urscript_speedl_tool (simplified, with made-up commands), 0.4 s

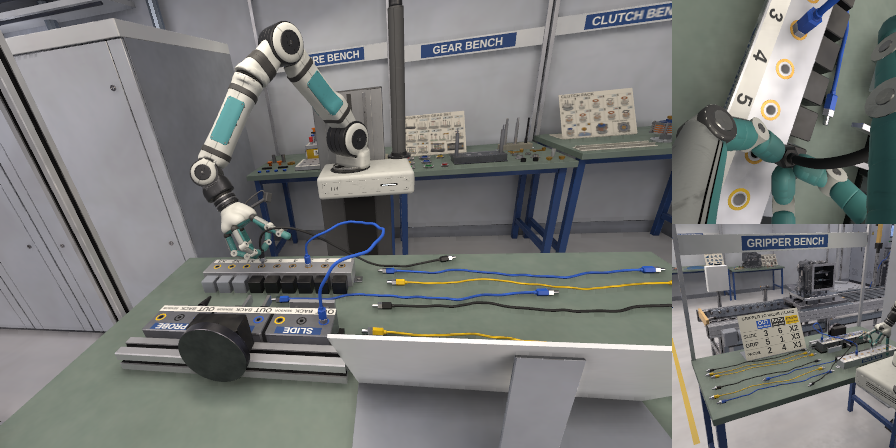R -243 383 713, 46 85 -28, -60 6 -80, 11, tips 0 -13 133, 100 -32 140, 9 12 133, -8 10 131, -100 -33 140. Base. Camera 473, -4 41 91, 99 11 0

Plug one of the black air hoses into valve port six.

speedl(in_tool([0.021, -0.017, 0.009, 0.34, 0.07, 0.22]), a=5)
rq_move(255)
set_thumb([0.000, 0.000, 0.000])
set_index([0.000, 0.000, 0.000])
set_middle([0.000, 0.000, 0.000])
set_ring([0.000, 0.000, 0.000])
set_little([0.000, 0.000, 0.000])
set_base([0.000, 0.000, 0.000])
